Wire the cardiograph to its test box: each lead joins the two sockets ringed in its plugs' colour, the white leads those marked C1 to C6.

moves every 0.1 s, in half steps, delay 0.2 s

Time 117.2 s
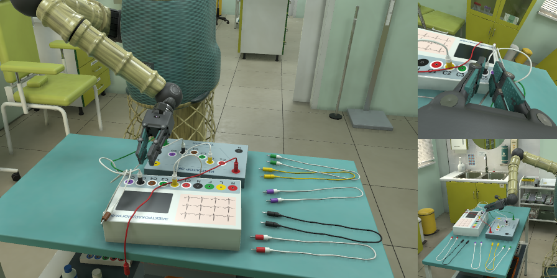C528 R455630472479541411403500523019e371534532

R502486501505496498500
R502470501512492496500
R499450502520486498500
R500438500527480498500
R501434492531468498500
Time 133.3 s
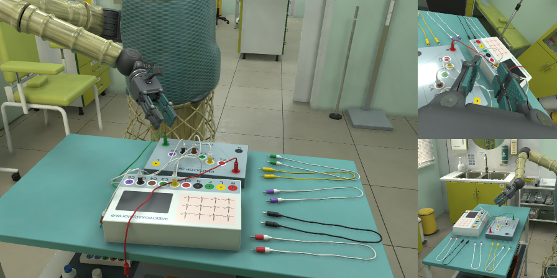C528 R461613491556550434429488431036e320536554

R425498424493462501500e477470536
R427500425493462501500
R429504425494462500500
R434514423494462500500
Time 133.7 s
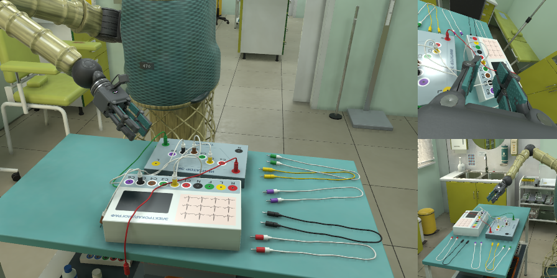C528 R445612475572548450452483414036e314530562

R436528424494462500500
R444540425494462500500
R452550426494462498500
R460558434494464498500
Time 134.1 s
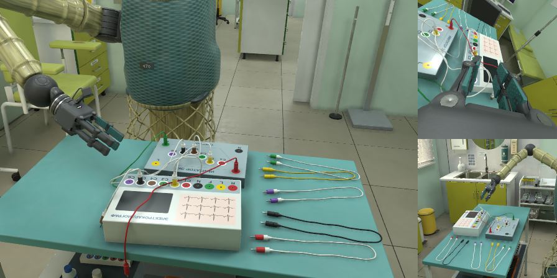C528 R430617458584546470478478405036e316535557

R466560441495468496500
R483558458495478496500
R496556477496488498500
R506542492
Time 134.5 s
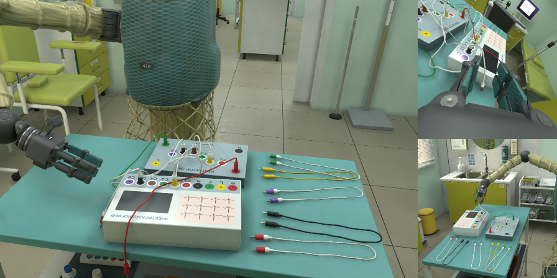C528 R421631444590543493504475403036e324552545

R508524497498500499500
R504510500
R502504501
hold
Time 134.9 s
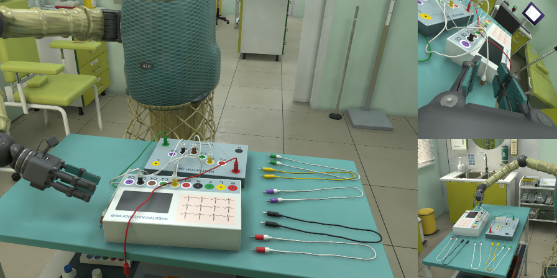C528 R422637442590542494506473404036e326557543

hold
hold
hold
R501504498499498497485
R502508496498498495500
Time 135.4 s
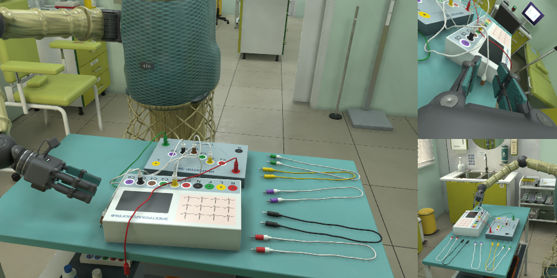C528 R422637442590542494506473404036e326557543

R504516495497498492500
R505518493496498490500
R507522494494498489500
R505522493495498487500
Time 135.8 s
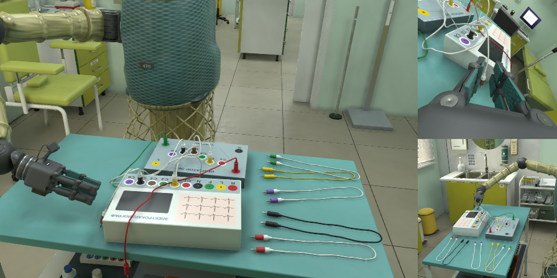C528 R423640441593537494506471405021e326564542

R505524493496498488500
R505524493496498488500
R509522495498498488500
R509520495498498488500
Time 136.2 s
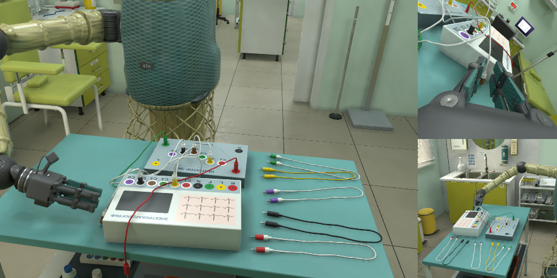C528 R424646440596527495505467406021e326574541

R517516496499498491500
R525514497
R529508499
R524504499
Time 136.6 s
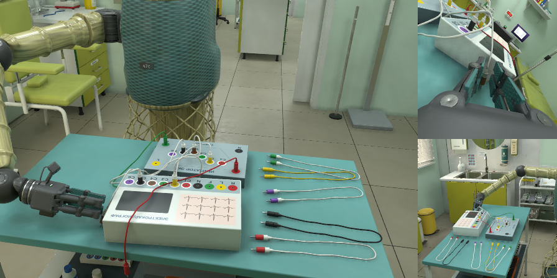C528 R428650439597523496504466406021e329581539

hold
R503500499
R502500501500500500479
R502498501
hold
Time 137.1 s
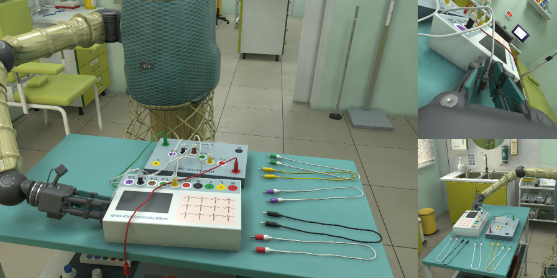C528 R430650439597523496504466406021e330582538

hold
hold
hold
R500486500
R497472501500502500500e490484504
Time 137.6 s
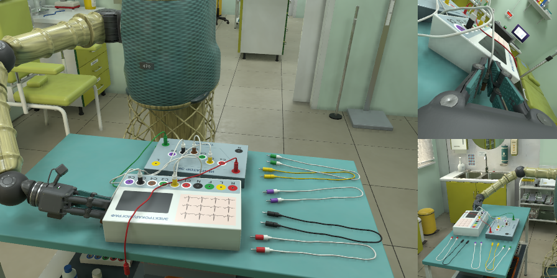C528 R431650439597523496504466406012e330582538

R496454500501502503500e486470507
R497442503501502503500
R498438506501506507500
R497438507504508510500
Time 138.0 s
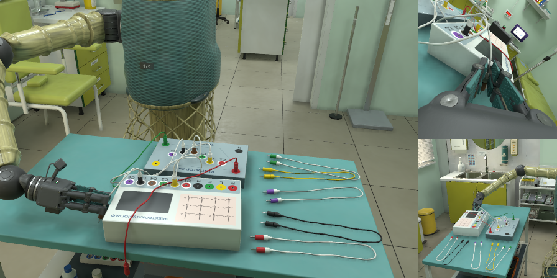C528 R430643439597523495503467406012e327576540

R499434508505510513500
R501432509507512514500
R503434519509516515500
R505442530511518515500
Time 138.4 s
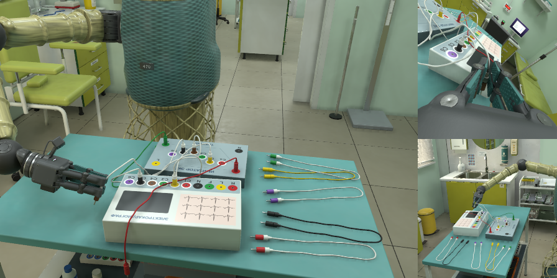C528 R430629440594531489499470405012e324558544

R510454543512520513500
R517466554513524512500
R521478569513526510500
R524482579514528508500
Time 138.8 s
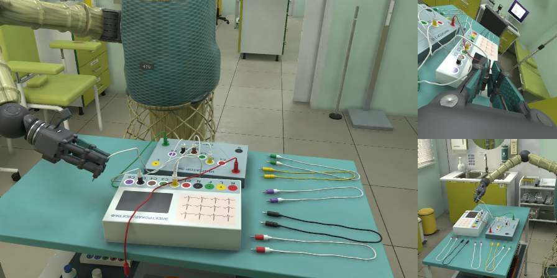C528 R432617449588542477485478404012e321538552

R527488582515528506500
R529488581516528504500
R532490569513532501500
R537494556511536500500
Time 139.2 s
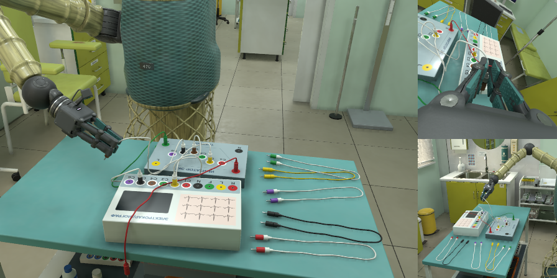C528 R437614464580549465468486406012e318525561

R544496540510542497500
R551498523507546494500e488556476
R555500509503550493500e500578457
R556500501499552493500e522582442
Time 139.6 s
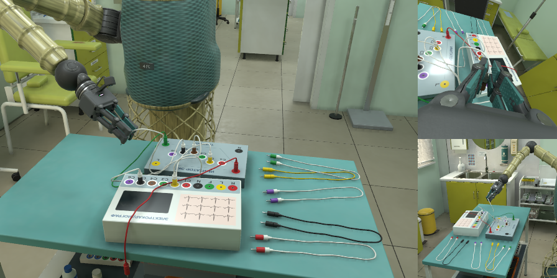C528 R445612475568551447442494419012e316529560

R557500498497552492500e549570434
R558500496495554491500e575554427
R550502484494554493500e590544429
R539504468492554494500e599538433
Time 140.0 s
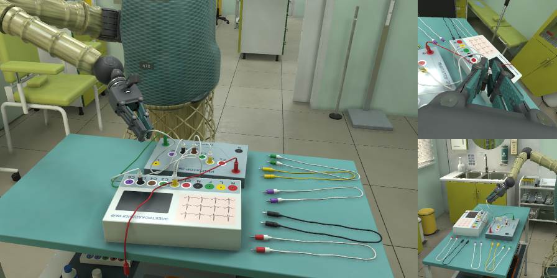C528 R457612476546548425415498447012e325542547

R521508444489552495500e600532441
R506510422486550497500
R495516422486542498500
R491526433489534500500
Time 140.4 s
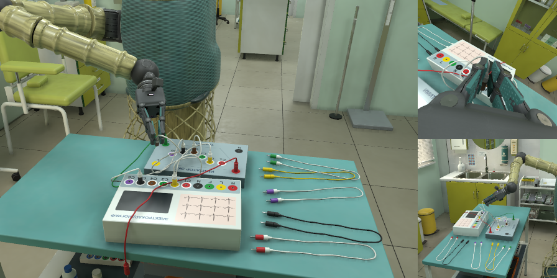C528 R463614467515542411401500483011e345549535

R490540455493524501500
R491550475496516500500
R495546487497508501500
R498530495500504500500
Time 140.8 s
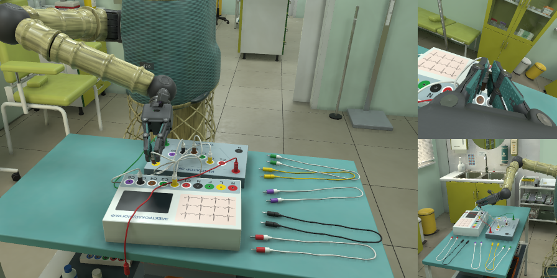C528 R462620455495536407400500506011e355557529

R500514500
hold
hold
hold
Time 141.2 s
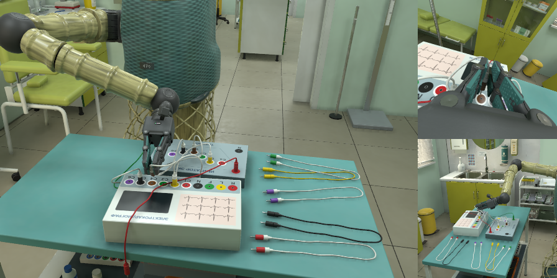C528 R461626454492536407400500509011e356560529

R495506502
R491514505
R493516506
R497516503
R500514500
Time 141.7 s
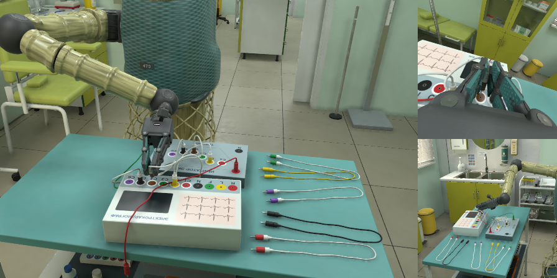C528 R460628455492536407400500508011e355562529

R499510497
R499508497
R499508497
R499506497
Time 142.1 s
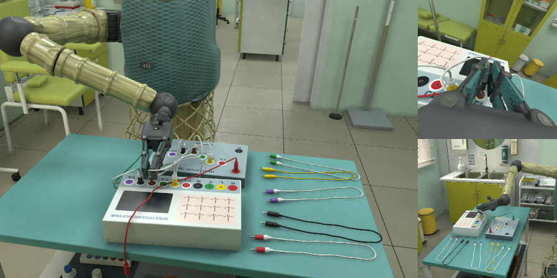C528 R460631455492536407400500508011e355563528

R499504497
R501504498
R500506500
hold
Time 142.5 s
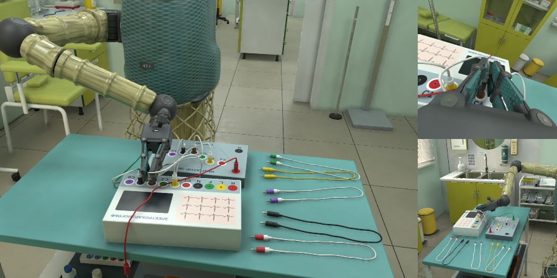C528 R459632454492536407400500508011e355564528

R500506504
R501506507506500500500
R502504512513500501500
R501502513517500501500
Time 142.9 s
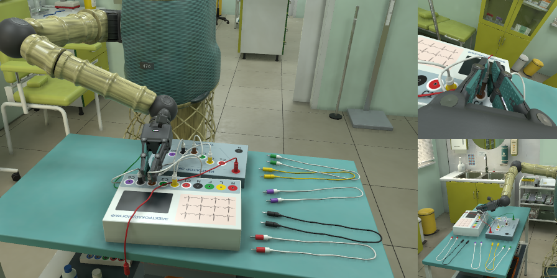C528 R459632455492536407400500509012e355564528

R502502516518500499500
R503504514518500499500
R503504514518500499500
R501506513513500499500
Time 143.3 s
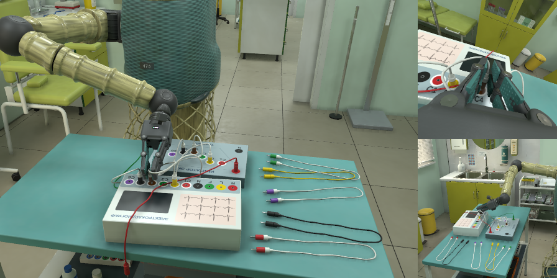C528 R460632457492547412400500509012e354562529

R502506512512500498500
hold
hold
R501502507
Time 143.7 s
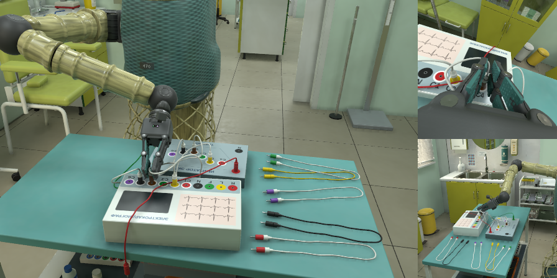C528 R460632457492551415400500509012e354562529

hold
hold
R501502509
R502504512
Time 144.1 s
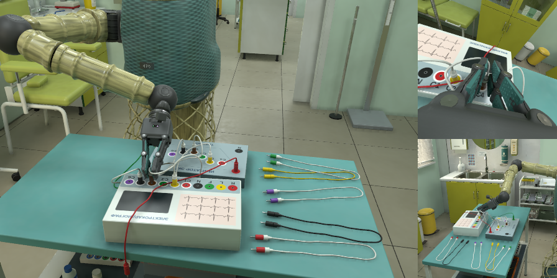C528 R460632458492551415400500509012e353562529

R501506509
R501510507
R500514504
R501516503
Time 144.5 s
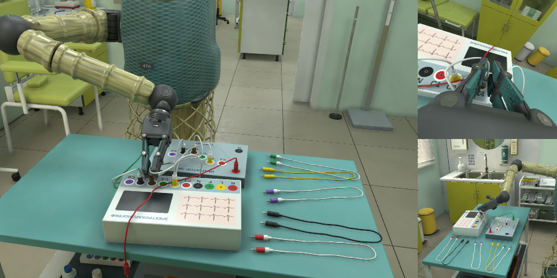C528 R460633458492551414400500509012e353562529

R500518500
R501520498
R499520497
R499518497
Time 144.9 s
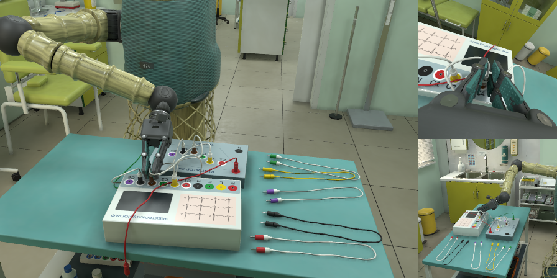C528 R460634458492552415400500509012e354563529

hold
hold
R499508497
R499502497
R499500497
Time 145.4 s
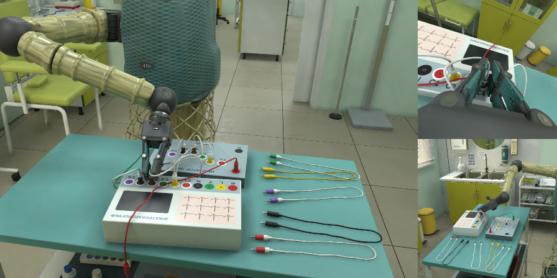C528 R460634458493552415400500509012e353563529

R498498499
hold
R500500500499500502510
R500502500499500502507
hold
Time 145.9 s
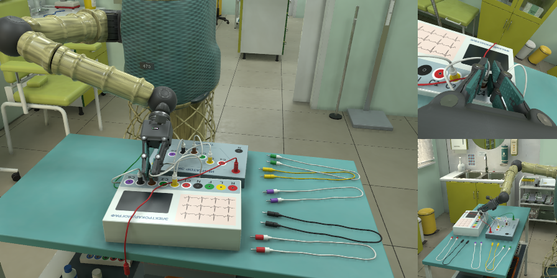C528 R460634458493553416400500509012e353563529

hold
R500498500
R501492509
R502486520
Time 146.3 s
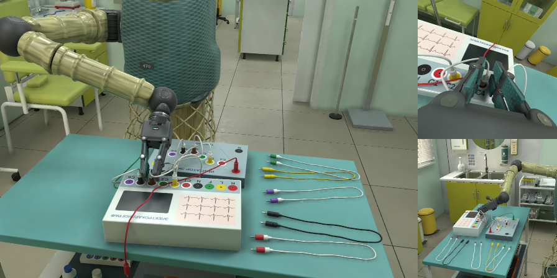C528 R460634458492553415400500509019e353563529

R503478536
R505470545503500499500
R507460551507500499500
R508454555513500499500
